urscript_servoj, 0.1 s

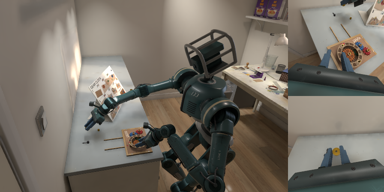R joints 67 20 -63 65 -142 53 32, 726 -109 77, 74 17 -65, 23 -97 1, 23. L joints 33 46 -41 135 -139 72 28, 437 107 91, 60 -44 -67, -60 -80 -1, 32. Torso joints 320. Base. Camera 595 893 836, -19 -85 -49, -98 21 2
servoj([1.1735, 0.3425, -1.1045, 1.1343, -2.4735, 0.9283, 0.5542]) # right
rq_move(201) # right
servoj([0.5692, 0.8035, -0.7135, 2.3495, -2.4311, 1.2615, 0.4800]) # left
rq_move(181) # left
set_torso([0.320])
set_base([0.000, 0.000, 0.0000])

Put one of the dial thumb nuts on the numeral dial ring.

servoj([1.1511, 0.4277, -1.1349, 1.3517, -2.3949, 0.9575, 0.5179]) # right
rq_move(255) # right
servoj([0.5260, 0.9682, -0.6037, 2.3709, -2.2823, 1.2036, 0.4505]) # left
set_base([0.000, 0.000, -0.0001])
